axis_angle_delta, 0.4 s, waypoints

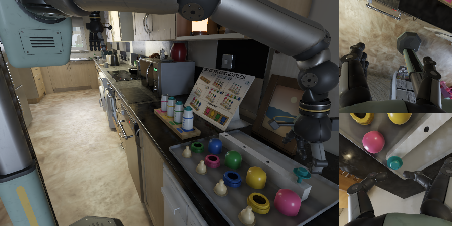R 519 -723 1026, 7 -12 -99, 82 58 -1, 31, tips 0 -26 128, 23 103 129, 0 23 130, -23 101 130. L 364 318 1300, 0 1 -100, 0 -100 -1, 126, tips 0 76 145, 23 -74 147, 0 -74 147, -23 -74 147. Base. Camera -18 -794 1331, 59 72 -37, 77 -63 0

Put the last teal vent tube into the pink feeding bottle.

right position: -0.4 0.3 -2.8; gripper: 3.2; thumb: 0.0 0.0 0.0; index: 0.0 0.0 0.0; middle: 0.0 0.0 0.0; ring: 0.0 0.1 -0.1
left position: 0.0 0.0 0.0
base: 0.0 0.0 0.0
